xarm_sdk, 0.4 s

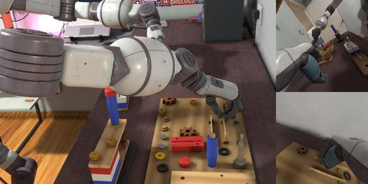R 905 -161 58, 12 25 -96, 98 -20 7, 0, tips 22 49 153, 33 68 155, 9 68 154. L 729 206 99, 8 -42 -90, -15 89 -43, 60, tips 21 -18 154, 30 -98 155, 6 -99 154. Base. Camera 666 -1069 634, -2 89 -46, 100 -2 -10
right.set_servo_cartesian([904.8, -161.4, 57.7, 175.9, -15.3, 79.4])
right.set_gripper_position(0)
right.move_thumb(21.5, 48.8, 152.7)
right.move_index(33.5, 68.1, 154.5)
right.move_middle(8.8, 68.2, 153.9)
left.set_servo_cartesian([728.9, 206.1, 98.7, -154.7, 0.4, -170.0])
left.set_gripper_position(432)
left.move_thumb(21.3, -17.7, 153.5)
left.move_index(29.8, -98.5, 154.9)
left.move_middle(5.9, -98.7, 154.5)
base.move(0.0, 0.0, 0.0)

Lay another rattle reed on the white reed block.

right.set_servo_cartesian([839.9, -101.2, 95.8, 176.2, -14.8, 80.6])
right.move_thumb(22.5, 56.0, 150.4)
right.move_index(32.9, 64.9, 153.4)
right.move_middle(8.2, 65.0, 153.2)
left.set_servo_cartesian([728.6, 206.3, 98.7, -154.6, 0.4, -170.0])
left.set_gripper_position(431)
left.move_thumb(21.2, -17.2, 153.5)
left.move_index(29.8, -98.6, 154.9)
left.move_middle(5.9, -98.3, 154.5)
base.move(0.1, 0.0, 0.0)
